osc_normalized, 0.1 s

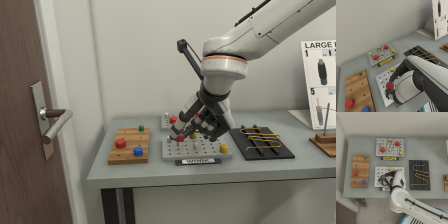R 564 -112 881, 63 11 -77, -19 -94 -29, 13, tips 21 41 177, 22 87 178, 10 64 89, -14 60 80, -31 59 72. Camera 222 514 1196, 49 -80 -33, -86 -51 -3

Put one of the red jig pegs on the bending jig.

[0.001, 0.001, -0.018, 0.000, 0.000, 0.000, 1.00, 0.000, 0.000, 0.000, 0.000, 0.000, 0.000, 0.000, 0.000, 0.000, 0.000, 0.000, 0.000, 0.000, 0.000, 0.000]
